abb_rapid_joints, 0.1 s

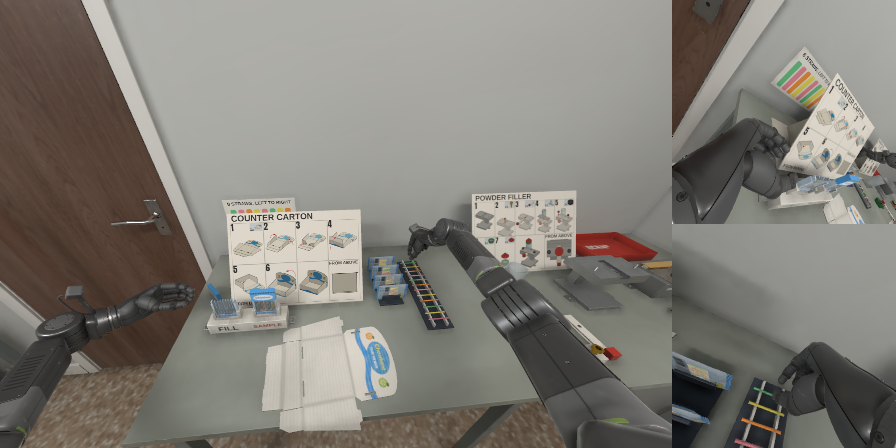R joints 64 32 -39 32 61 -49 -1, 687 -419 874, 5 20 -98, 98 -17 2, 1, tips 15 35 125, 16 58 125, 6 43 75, -10 40 66, -22 40 59. L joints 38 39 -18 48 120 -70 -1, 566 317 931, -7 -98 -18, -99 5 14, 30, tips 15 -24 125, 21 -69 126, 4 -69 125, -12 -70 122, -27 -72 109. Torso joints 325. Base. Camera 91 -16 1437, 83 -15 -54, -18 -98 0
T_ROB_R: MoveAbsJ [63.6,32.4,-39.2,32.2,61.0,-49.2,-0.6], vmax, fine, tool0;
T_ROB_R: g_MoveTo 1.1;
T_ROB_R: Set_thumb [15.3,34.7,124.6];
T_ROB_R: Set_index [16.1,58.2,125.0];
T_ROB_R: Set_middle [6.5,43.3,74.5];
T_ROB_R: Set_ring [-10.1,40.5,66.4];
T_ROB_R: Set_little [-21.6,39.5,59.2];
T_ROB_L: MoveAbsJ [38.5,39.5,-17.9,47.9,120.2,-70.3,-1.3], vmax, fine, tool0;
T_ROB_L: g_MoveTo 29.9;
T_ROB_L: Set_thumb [15.1,-24.5,124.5];
T_ROB_L: Set_index [20.9,-69.4,125.5];
T_ROB_L: Set_middle [4.1,-69.3,125.4];
T_ROB_L: Set_ring [-12.4,-70.2,121.6];
T_ROB_L: Set_little [-27.5,-72.0,109.4];
Set_torso [324.9];
Set_base [0.0,0.0,0.0];

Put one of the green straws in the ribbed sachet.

T_ROB_R: MoveAbsJ [62.7,32.5,-38.7,31.9,61.5,-48.3,-1.6], vmax, fine, tool0;
T_ROB_R: Set_thumb [15.4,34.7,124.7];
T_ROB_R: Set_index [16.0,58.5,125.0];
T_ROB_R: Set_middle [6.4,43.2,74.4];
T_ROB_R: Set_ring [-10.1,40.5,66.6];
T_ROB_R: Set_little [-21.4,39.6,59.1];
T_ROB_L: g_MoveTo 29.4;
T_ROB_L: Set_thumb [15.3,-24.6,124.5];
T_ROB_L: Set_index [20.9,-68.8,125.7];
T_ROB_L: Set_middle [4.1,-69.2,125.4];
T_ROB_L: Set_ring [-12.4,-70.1,121.7];
T_ROB_L: Set_little [-27.4,-71.4,109.4];
Set_base [-0.1,0.2,0.0];
